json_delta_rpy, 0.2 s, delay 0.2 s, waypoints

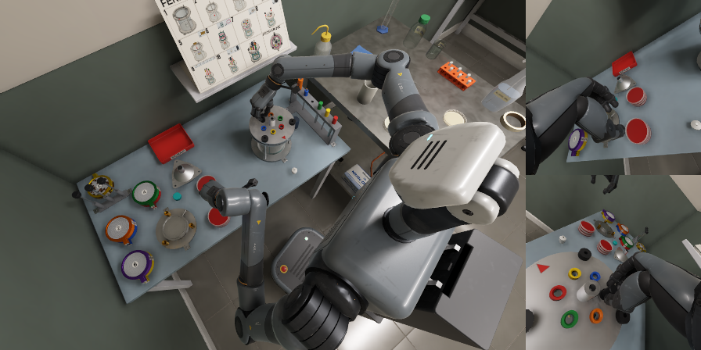R 602 -255 199, 2 2 -100, 26 96 3, 11, tips 17 32 124, 25 62 125, 6 57 124, -14 43 56. L 475 131 244, 1 1 -100, -100 -3 -1, 37, tips 17 -20 124, 26 -73 125, 6 -73 125, -13 -40 66. Base. Camera 180 229 1043, 27 -30 -92, -77 -64 -2

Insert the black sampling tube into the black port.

{"right": {"position": {"x": -0.2, "y": -0.5, "z": -0.5}, "grip": 0.15, "thumb": {"thumb_x": 0.0, "thumb_y": -2.0, "thumb_z": 0.0}, "index": {"index_x": -0.1, "index_y": 1.2, "index_z": -0.1}, "middle": {"middle_x": 0.0, "middle_y": 1.6, "middle_z": -0.2}, "ring": {"ring_x": 0.2, "ring_y": -0.5, "ring_z": 0.1}}, "left": {"position": {"x": -0.1, "y": -0.4, "z": 0.2}, "rotation": {"roll": -0.1, "pitch": 0.2, "yaw": 0.2}, "thumb": {"thumb_x": 0.1, "thumb_y": -0.1, "thumb_z": 0.0}, "index": {"index_x": -0.3, "index_y": -0.8, "index_z": 0.2}, "middle": {"middle_x": 0.0, "middle_y": 0.1, "middle_z": 0.0}, "ring": {"ring_x": -0.1, "ring_y": 0.0, "ring_z": 0.1}}, "base": {"forward": 0.1, "left": 0.0, "turn_left": 0.0}}
